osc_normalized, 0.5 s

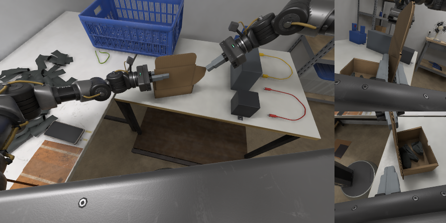R 534 -235 190, -5 76 -65, 100 7 0, 0. L 552 -56 156, 7 -100 3, -100 -7 0, 9. Base. Camera 117 -9 576, 51 -6 -86, -12 -99 0

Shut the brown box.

[0.248, 0.078, -0.115, 0.003, -0.001, -0.004, 0.99, 0.000, 0.000, 0.000, 0.000, 0.000, 0.000, 1.00, 0.000, 0.000, 0.000]
